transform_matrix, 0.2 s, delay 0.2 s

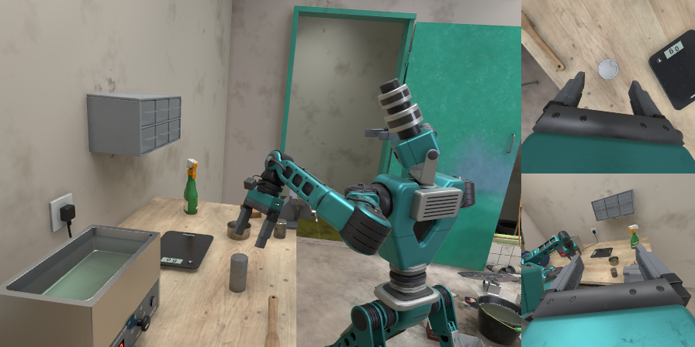R 275 -8 393, 26 96 -7, 96 -26 -6, 94. L 76 560 145, -10 38 -92, 96 27 0, 80. Camera -665 907 534, 87 -43 -25, -42 -90 8
right matrix: 0.075 0.964 0.256 0.275 0.053 -0.260 0.964 -0.008 0.996 -0.059 -0.070 0.393; gripper: 0.094
left matrix: -0.247 0.964 -0.102 0.076 0.885 0.268 0.380 0.560 0.394 0.004 -0.919 0.145; gripper: 0.080

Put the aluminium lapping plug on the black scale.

right matrix: 0.075 0.964 0.256 0.275 0.052 -0.260 0.964 -0.009 0.996 -0.059 -0.070 0.393
left matrix: -0.277 0.954 -0.115 0.075 0.882 0.300 0.362 0.563 0.380 -0.001 -0.925 0.136
